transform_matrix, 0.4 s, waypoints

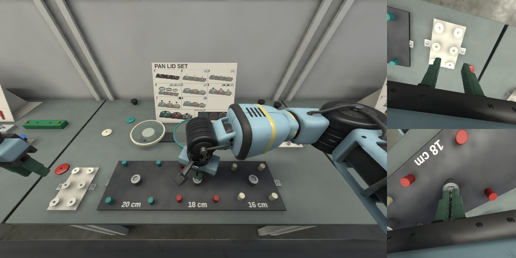R 377 -16 56, -1 1 -100, 37 93 0, 5. L 348 450 148, 0 0 -100, 0 100 0, 40. Base. Head 0 46. Camera 181 0 493, 70 0 -72, 0 -100 0
right matrix: -0.930 0.368 -0.009 0.377 0.368 0.930 0.007 -0.016 0.010 0.003 -1.000 0.056; gripper: 0.005
left matrix: -1.000 0.001 0.003 0.348 0.001 1.000 -0.001 0.450 -0.003 -0.001 -1.000 0.148; gripper: 0.040
base: 0.000 0.000 0.000
head: -0.001 0.802

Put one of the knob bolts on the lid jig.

right matrix: -0.930 0.368 -0.008 0.377 0.368 0.930 0.007 -0.016 0.010 0.003 -1.000 0.054; gripper: 0.000
